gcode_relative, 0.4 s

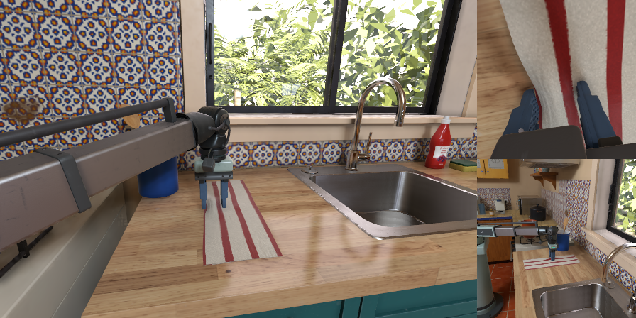R 716 -603 14, 0 0 -100, -1 -100 0, 43. Camera 139 -561 292, 95 -18 -26, -18 -98 2

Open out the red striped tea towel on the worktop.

G91 G1 X0.0 Y-11.1 Z-0.5 A0.0 B-0.2 C0.0 S20.3
